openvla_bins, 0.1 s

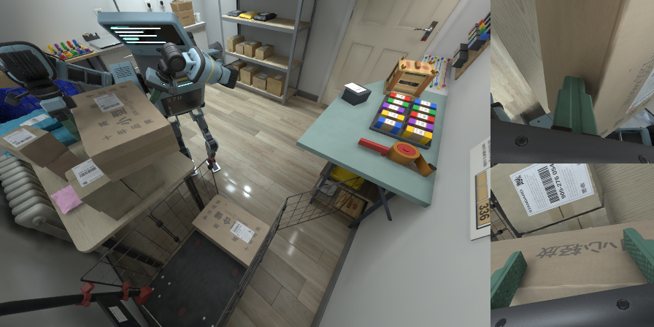R -601 -117 619, 9 76 64, -64 -45 62, 104. L -395 -270 736, -65 54 53, -68 -11 -72, 0. Base. Camera 1490, -2 -64 -77

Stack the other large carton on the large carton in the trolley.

128 128 128 128 128 128 241 128 128 128 128 128 128 0 131 128 129
